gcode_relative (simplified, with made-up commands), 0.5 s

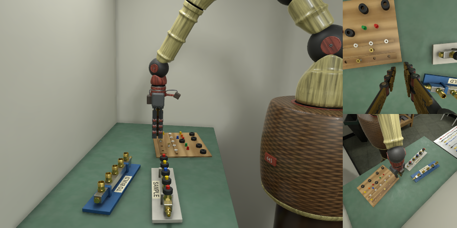R 501 -384 954, 0 1 -100, 24 97 1, 23. Base. Camera 771 769 1333, -27 -93 -24, -96 27 3

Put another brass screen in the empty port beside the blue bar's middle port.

G91 G1 X-66.6 Y-76.2 Z-28.9 A0.1 B0.0 C-0.5 S23.0
